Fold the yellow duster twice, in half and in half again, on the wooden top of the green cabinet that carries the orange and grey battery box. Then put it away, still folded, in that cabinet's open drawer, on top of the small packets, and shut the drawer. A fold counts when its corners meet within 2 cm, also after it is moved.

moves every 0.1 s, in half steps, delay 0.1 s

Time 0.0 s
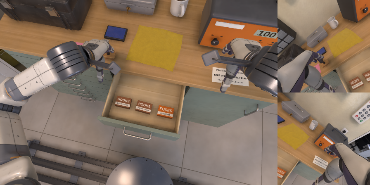C571 R551615304500600500524500597096t515488623i521606624m504606625r487607622l472604602e615587239 L463641324500600500476500403096t515512623i521394624m504394625r487393622l472396602e385633286

hold
B500505500
B500517500
B500533500
B500546500
B500554500
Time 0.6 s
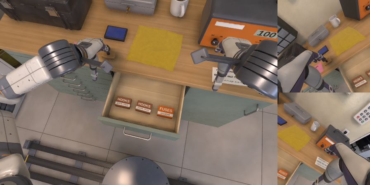C571 R541615307500600500524500597096t515488623i521606624m504606625r487607622l472604602e604587241 L452641327500600500476500403096t515512623i521394624m504394625r487393622l472396602e373633289

B499553500
B499547499
B500533499
B500517500
hold
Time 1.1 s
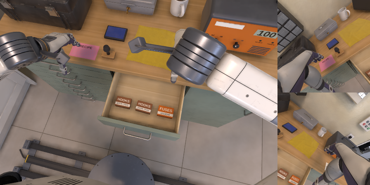C571 R518615312501600500524500597096t515488623i521606624m504606625r487607622l472604602e584587246 L430641332501600500476500403096t515512623i521394624m504394625r487393622l472396602e354633294

hold
hold
hold
hold
hold
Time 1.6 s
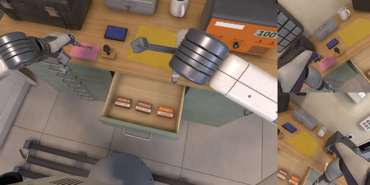C571 R520615312500600500524500597096t515488623i521606624m504606625r487607622l472604602e584587246 L431641332500600500476500403096t515512623i521394624m504394625r487393622l472396602e353633294

hold
hold
hold
hold
hold
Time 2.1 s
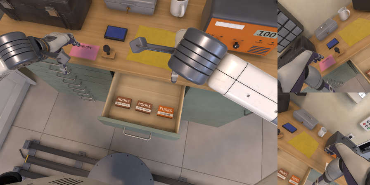C571 R519615312500600500524500597096t515488623i521606624m504606625r487607622l472604602e583587246 L431641332500600500476500403096t515512623i521394624m504394625r487393622l472396602e353633294

R497502499499500503500
R491508497497498507500
R482514495493496512500
R471518493491494518500
R460522491488494525500
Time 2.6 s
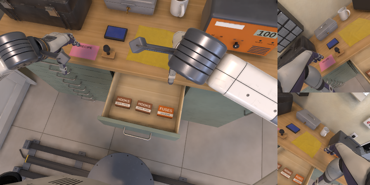C571 R517617311494600497522504597096t515488623i521606624m504606625r487607622l472604602e584588246 L431641332500600500476500403096t515512623i521394624m504394625r487393622l472396602e353633294

R452524486485494532500
R444524482480492538500e501524504
R437522478477492544500e503524501
R427516474474494551500
R423508472471498558500
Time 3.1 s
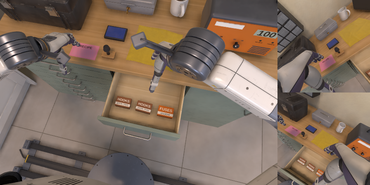C571 R501623306464591480511526596096t515488623i521606624m504606625r487607622l472604602e584594247 L431641332500600500476500403096t515512623i521394624m504394625r487393622l472396602e353633294

R421496472469500564500
R422484473463502571500e503546498
R427468477459506576500e501548497
R436452488454512579500e501552494
R450440500451518581500e502556489
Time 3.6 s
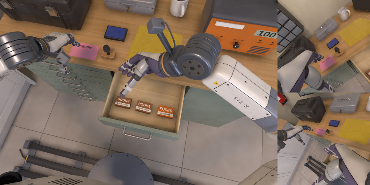C571 R478615298417537458485557581096t515488623i521606624m504606625r487607622l472604602e584608248 L431641332500600500476500403096t515512623i521394624m504394625r487393622l472396602e353633294

R468428517446522585500e499556488
R489424537438528587500e498558487
R511424560432532589500e495562486
R530426584428536590500e492556491
R548432607421540590500e486548500
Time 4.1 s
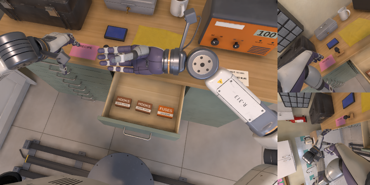C571 R475595308411458480455570555096t515488623i521606624m504606625r487607622l472604602e584620245 L431641332500600500476500403096t515512623i521394624m504394625r487393622l472396602e353633294

R567450628412540591500e483548504
R584484639406538590500e480548506
R597526640402538590500e479548505
R603568631396538589500
R599604619392536587500
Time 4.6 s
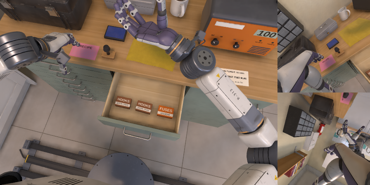C571 R497589344471423558417550526096t515488623i521606624m504606625r487607622l472604602e580632246 L431641332500600500476500403096t515512623i521394624m504394625r487393622l472396602e353633294

R590614601393534589500
R576600577405532588500e479516519
R562580557417532585500e481504522
R552566537427534581500e483496526
R540560524434536578500e485492527
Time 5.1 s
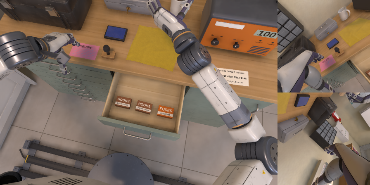C571 R520616367529496595404500529096t515488623i521606624m504606625r487607622l472604602e575638249 L431641332500600500476500403096t515512623i521394624m504394625r487393622l472396602e353633294

R534560511438538576500e485492524
R526556502444540571500e485492524
R522552493449542568500e486492522
R514548486451544564500e486492522
R509542482455542559500e487490521
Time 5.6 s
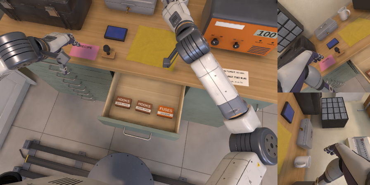C571 R528634367538564566433469568096t515488623i521606624m504606625r487607622l472604602e571636255 L431641332500600500476500403096t515512623i521394624m504394625r487393622l472396602e353633294

R504536478459542554500e487490521
R500532476462542547500e488492518
R499526474466540542500e488490518
R498520475469538536500e488492515
R496516476472534531500e490492514
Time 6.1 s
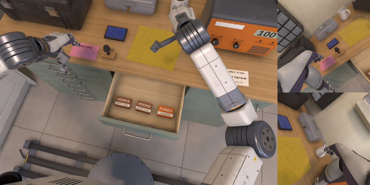C571 R528644359520594527477477595096t515488623i521606624m504606625r487607622l472604602e568634259 L431641332500600500476500403096t515512623i521394624m504394625r487393622l472396602e353633294

R494514477476532526500e491496511
R497512481480528521500e492496510
R498506482482524517500e494494509
R497504485485520513500e496494508
R498504489490514509500
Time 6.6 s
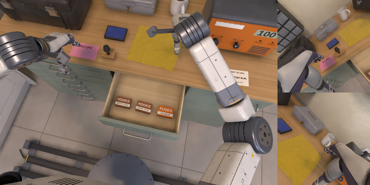C571 R526647353504600506505494600096t515488623i521606624m504606625r487607622l472604602e566633262 L431641332500600500476500403096t515512623i521394624m504394625r487393622l472396602e353633294

R498504494493510507500
R499502496
R501500497498502501500
hold
hold
hold
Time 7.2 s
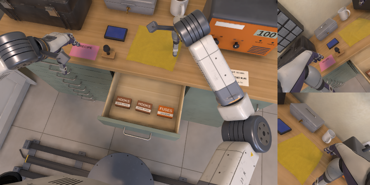C571 R526647352500600501511499599096t515488623i521606624m504606625r487607622l472604602e565632263 L431641332500600500476500403096t515512623i521394624m504394625r487393622l472396602e353633294

R501502502t500508501i500493501m500492500r500492500l500494503 L523504516500504500500t500492501i500507501m500508500r500508500l500506503
R501504502t500512501i500488501m500488500r500488500l500491505 L547510531500506500500t500489501i500512501m500512500r500512500l500509505
R505506504t500513501i500486501m500488500r500488500 L569514545500508500500t500487501i500514501m500512500r500512500
R505506504t500512500i500489500m500488500r500488500l500494503 L581516552500510500500t500488500i500511500m500512500r500512500l501506503
R505506504t500512500i500489500m500488500r500488500l501491503 L586514556502512499500t500488500i500511500m500512500r500512500l501509503
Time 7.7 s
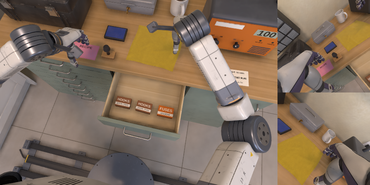C571 R526648352500600501511499599077t515501624i521592626m504594625r488594622l472596607e565632263 L441643338500600500472500404078t515500624i521408626m504406625r488406622l472404607e361634298

R504506502t500512500i500489500m500488500r500488500l501490502 L586516556502512499500t500488500i500511500m500512500r500512500l501510502
R506506501t500511500i500489500m500488500r500489500l500489501 L585516558502512499500t500489500i500511500m500512500r500511500l500511501
R507506503t500510500i500496500m500498500r500495500 L587518557502512499500t500490500i500504500m500502500r500505500
R505506504t500502500i500496500m500496500r500496500 L587516557502512499500t500498500i500504500m500504500r500504500
R505506504t500502500i500497500l500497500 L586516556502512499500t500500499m500501500r500502500l500503500
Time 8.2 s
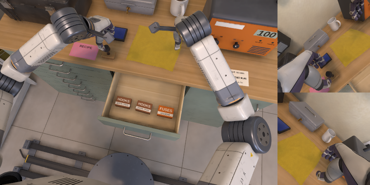C571 R528650353500600501511499599046t515517624i521578626m504580625r488579622l472582609e565633262 L463647353500600500461500408047t515483624i521422626m504420625r488421622l473418609e380635306

R505508504t501516497i500488498m500492499 L587518557502512499500t501486497i500511498m500507499
R506514506t500500499i500499500m500499500 L581524556502510499500t499500500i500501500m500501500
R506534513t500497500i500503500l500499500 L568542555502508499500t500502501i500498500l500501500
R508556519m500502500 L552562549502506499500m500499500e548504499
R507570522 L531572539
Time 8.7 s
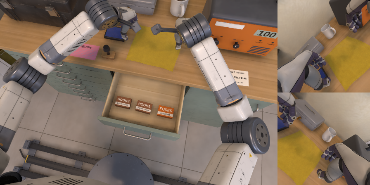C571 R529655355500600501511499599041t515519624i521575625m504576625r488577622l472579609e565634262 L483654367500600500453500412042t515482624i521425625m504423625r488423622l473421609e400633310

R506570523 L515572529
R504558517 L506560520
R503542512 L505546514502500499500
R503522508 L503524508
R502508503
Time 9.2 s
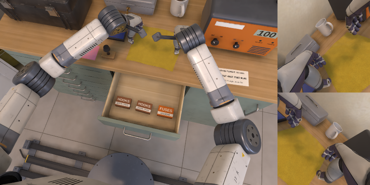C571 R531670360500600501511499599044t515518624i521577625m504576625r488577622l472579609e562640261 L487670373500600500452501412044t515483625i521424625m504424625r488423622l472421609e406638308

R500500500
hold
hold
R502516503 L499518503
R503534505 L502534506
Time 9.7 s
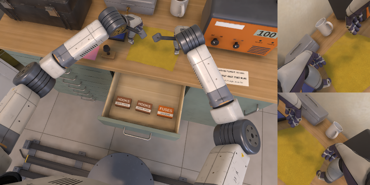C571 R531671360500600501511499599044t515518624i521577625m504576625r488577622l472579609e562641261 L487671374501600501452501412044t515483625i521424625m504424625r488423622l472421609e406638308

R503544505 L504544507
R503540505 L504538507
R503532505 L502532503
R502522503 L499522503
L501512502
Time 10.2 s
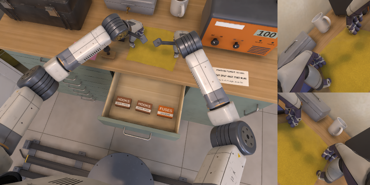C571 R532680361500600501511499599044t515518624i521577625m504576625r488577622l472579609e560644260 L488680375501600501452501412044t515483625i521424625m504424625r488423622l472421609e407641306

R502504499
hold
Lt500499500
hold
Rt499505500i500495500m500496500r500495500l500494500 Lt500494500i500505500m500504500r500505500l500506500
hold
Ri500495500m500496500r500495500l500494500 Li500505500m500504500r500505500l500505500
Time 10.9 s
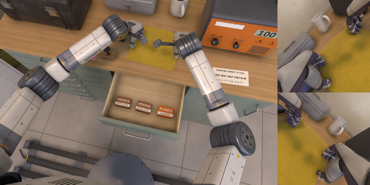C571 R532680361500600501511499599042t515518624i521576625m504576625r488576622l472578609e560644260 L488680375501600501452501412043t515483625i521425625m504425625r488424622l472422609e408641306

Rt500504500i500495500m500496500r500495500l500495500 Lt500495500i500505500m500504500r500505500l500505500
Ri500495500m500496500r500495500l500495500 Lt500495500i500505500m500504500r500505500l500505500
Rt500504500i500495500m500496500r500495500l500495500 Lt500495500i500505500m500504500r500505500l500505500
Rt500504500i500495500m500496500r500495500l500495500 Lt500494500i500505500m500504500r500505500l500505500
Rt500504500i500495500m500496500r500495500l500495500 Lt500494499i500505500m500504500r500505500l500505500
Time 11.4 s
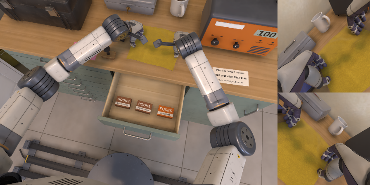C571 R532680361500600501511499599029t515524624i521567625m504569625r488568622l472569609e560644260 L488680375501600501452501412029t515477625i521433625m504431625r488432622l472431609e408641306

Rt500504500i500495500m500496500r500495500l500495500 Lt500494499i500505500m500504500r500505500l500505500
Rt500504500i500495500m500496500r500495500l500495500 Lt500494500i500505500m500504500r500505500l500505500
Rt500505500i500495500m500496500r500495500l500495500 Li500505500m500504500r500505500l500505500
Rt500505500i500495500m500496500r500495500l500495500 Lt500496500i500505500m500504500r500505500l500505500
Rt500505500i500495500m500496500r500494500l500495500 L498504501t500495500i500506500m500504500r500505500l500505500
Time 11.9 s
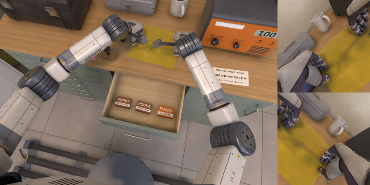C571 R532680361500600501511499599016t515530624i521559626m504562625r488559622l472560609e560644260 L488680375501600501452501412014t515469625i521441626m504438625r488441622l472440609e408641306

Rt500505500i500494500m500496500r500494500l500495500 Lt500494500i500506500m500504500r500505500l500505500
Rt500505500i500494500m500495500r500494500l500495500 Li500506500m500504500r500505500l501505500
Rt500505500i500494499m500495500r500494500l500495500 Lt500494500i500506499m500505500r500506500l501505500
Rt500505500i500493499m500495500r500494500l500495500 Lt500494499i500507498m500505500r500506500l500505500
Rt500506500m500495500l501496500 Lt501493499m500505500r500505500l500504500
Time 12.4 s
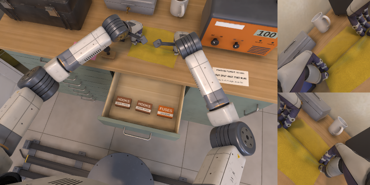C571 R532680361500600501511499599002t515536625i521551626m504555625r488550622l472552609e560644260 L488680375501600501452501412001t514463625i521449626m504445625r488449622l473448609e407641306

Rt500506500m500495500 Lt501493500m500505500
Rt500502499m500495500 Lt501497499m500505500
Rt500502499m500494500 Lm500506500
Rt501509498m500498499 Lt501492498i499503499m500501499
Rt501514496i499495498m500499498 Lt501487496i499505498m500501498
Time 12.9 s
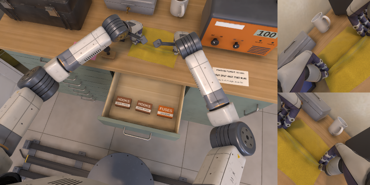C571 R532680361500600501511499599000t515536625i521550625m504549626r488547622l473549609e560644260 L488680375501600501452501412000t514463625i522450625m504451626r488453622l472451609e407641307

hold
hold
hold
hold
R501480502e508486504 L500482500
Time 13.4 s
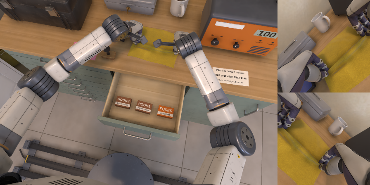C571 R532680361500600501511499599000t515538625i521551626m504552625r488547622l473549609e560644260 L488680375501600501452501412000t514460625i521449626m504449625r488453622l472451609e407641306

R503456501500498500500 L501456497500498500500
R506434498500496500500 L504434495500496500500
R507428496500494500500 L504428488500496500500e499470513
R510428493500494500500 L506428484500496500500e502468513
R512434492500494500500 L508434483500494500500e503470512
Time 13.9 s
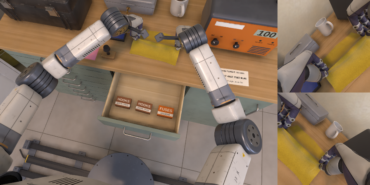C571 R533667360500600501508499600000t515538625i521551626m504552625r488547622l473549609e564637261 L488667373501600501454501411000t514460625i521449626m504449625r488453622l472451609e407636309

R510446493500494500500 L509446484500494500500
R508458494 L507458488500496500500
R505474497 L503476493
hold
hold
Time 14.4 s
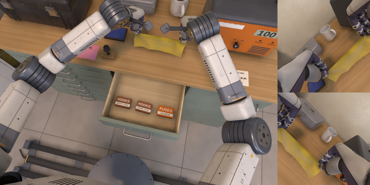C571 R535656359500600501505499600000t515538625i521552626m504552625r488547622l473549609e566634262 L490656370501600501458501409000t514460625i521449626m504449625r488453622l472451609e408632310

hold
L500500500
hold
hold
R497518485513500498500 L495518486511498495500
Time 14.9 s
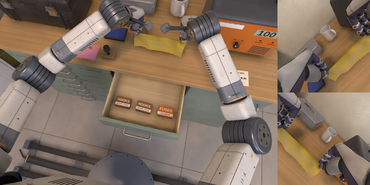C571 R535656359500600501505499600000t515538625i521552626m504552625r488547622l473549609e566633262 L490656370501600501457501410000t514460625i521449626m504449625r488453622l472451609e408632310

R493534468525500498500 L490534471524498489500
R491544455533500499500 L487544456530500487500
R489542452536500500500 L486542451532500486500
R488544450535500498500 L488546450532500486500
R488546450535500498500 L486546451532500486500
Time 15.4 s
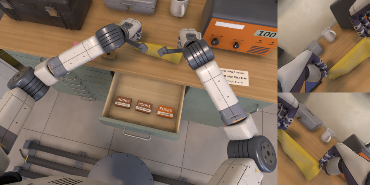C571 R533663352501598522505478597000t515538625i521552626m504552625r488547622l473549609e572644248 L488663363509598520459522411000t514460625i521449626m504449625r488453622l472451609e397644305

R487546448535500498500 L485546450532500486500
R488544446532498498500 L486544447530500484500
R488540446528498498500 L488542446527502487500
R488534450523500499500 L487534448522502490500e465538456
R488528457519500499500 L488528457516500494500
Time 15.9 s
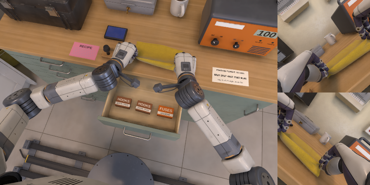C571 R530674339503587549504451587000t515539625i521552626m504552626r488547622l473549609e574656226 L485674351521587545464550421000t514460625i521449626m504449625r488453622l472451609e385659292

R492520470512500499500e495516457 L492518470509500496500
R496512483t501511497 L496510483505500497500
L499504496502500499500
R500502500500500500500
hold
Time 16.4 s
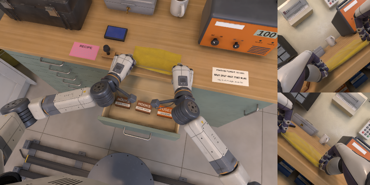C571 R528678333503582557504443582000t515539625i521552626m504552625r488547622l473549609e573660216 L483678344524582552465557426000t514460625i521449626m504449625r488453622l472451609e381663287

L500500500
hold
R500498500t500508497i500496498m500500499r500503500l499502501 Lt501493498i499503499m500499500r500497500l499498501
Rt500496500i500507501m500510501r499511501l497512502 L499498498t501506500i500490501m500488501r499489501l497488502
R501496497t500483499i500519500m500516500r499522502l498524501 L498496497t501521500i500480501m500478501r498470502l498475501
R500494493t500478500i499522500m500519500r500522500l500526499 L498494494t501526499i500473499m500475500r499471500l500474500
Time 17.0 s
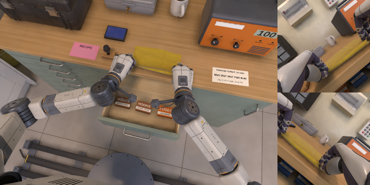C571 R528678333503582557504443582000t515539625i522553626m504554625r487550622l472552610e573660216 L483678344524582552465557426000t514460625i521447626m504446626r487449622l471447610e381663287

R499494491m500514499l502517498 L499494491t500521499m500483499r501479499l502482499
R498494489i500509499m500510500r501508498l502508499 L498496489t500516499m500491499r502491498l501490499
R493490486497496499500t500493499r500506499l501503499 L494492477t500513500i500496500r501497499l502494499
R489478483493490500500t500494499 L492484460502500499500t500511500
R486470490486482500500t500497500r500503500 L489478445506500498500t500506500l501498499
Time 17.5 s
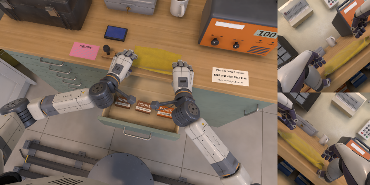C571 R527675330502583556502444583043t515518624i521576625m504576625r487575622l473578609e575657215 L482675340524582552465557426053t515488624i521420625m504420625r488419622l472419610e379664285

R485468503483472500500t500500501 L489480440511498495500t500498500e487516477
R486470514480466499500 L489486440513498494500t500496501e488518475
R486474519479466497500 L490488442514498493500e487518470
R485474520481466496500t500501500 L491488443514500493500e489518469
R483476518482464495500 L491488448513500494500e490516471
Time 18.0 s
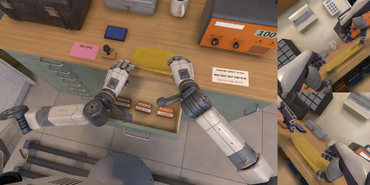C571 R524669331492590543482456588045t515517625i521576625m504576625r487577622l472579609e583645223 L480671327527576559469565431053t515488624i521420626m504420625r487419622l472417609e377668280

R483482518482464495500 L493492454512500497500e493516476
R483488521484464494500 L494494463511498495500e495512479
R482492524485462496500 L497498471509498496500
R482496524487462495500 L497498478506500498500
R482500524488462493500 L497500485503500498500
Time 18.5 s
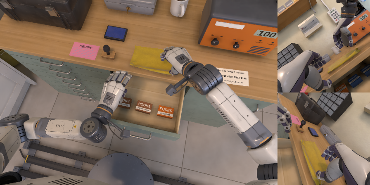C571 R519665336486596526453471583044t515517625i521576625m504576625r487577622l473579609e584632236 L478668316530568567473574438052t515487625i521420626m504420625r487419622l472417609e375671274

R480504523489462491500 L498502489503500498500
R480506523489462491500 L499504491503500498500
R480506523492462491500 L499504491
R481506525492462491500 L500502493503500498500
R481506525493462490500 L500502493504500499500
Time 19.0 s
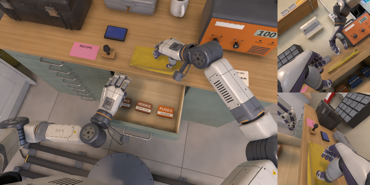C571 R514666341487599511426483565044t515517625i521576625m504576625r487577622l472579609e578630250 L478669313531565569474576440052t515487625i521420626m504420625r487419622l472417609e374672271

R480506523492462488500 L497502492504500499500
R480506523494462487500 L497502492
R480506523495462486500 L499502491503500498500
R480506523497462488500 L500502493
R485504517496470491500 L498504494502500499500
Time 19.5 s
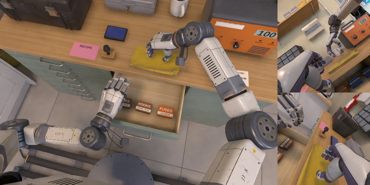C571 R509668348496600502406496533044t515517625i521576625m504576625r487577622l472579609e562627268 L478669311532562572475578443052t515487625i521420626m504420625r487419622l472417609e374673269

R492502510
hold
hold
hold
R510500501502514499500t500506500i500495500m500495500r500495500l500494500 L506496523493512504500t500496500i500504500m500504500r500504500l500504500
